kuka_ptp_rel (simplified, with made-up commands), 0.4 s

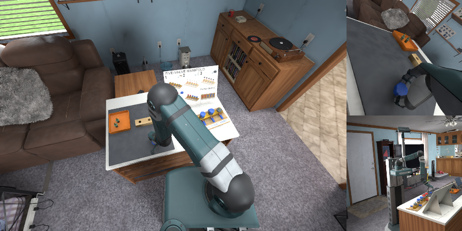R joints -40 64 119 -40 0, 398 304 842, 0 0 -100, 77 64 0, 30, tips 15 24 124, 24 69 126, 6 69 125. Torso joints 801. Base. Head 0 56. Camera 11 173 1744, 56 0 -83, 0 -100 0

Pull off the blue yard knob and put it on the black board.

PTP_REL {A1 -0.07, A2 0.48, A3 -0.24, A4 -0.17, A5 -0.01}
GRIP(37.7)
SET_thumb({thumb_x -1.2, thumb_y -15.8, thumb_z 2.7})
SET_index({index_x 1.5, index_y 12.1, index_z 2.2})
SET_middle({middle_x 0.0, middle_y 9.4, middle_z 1.6})
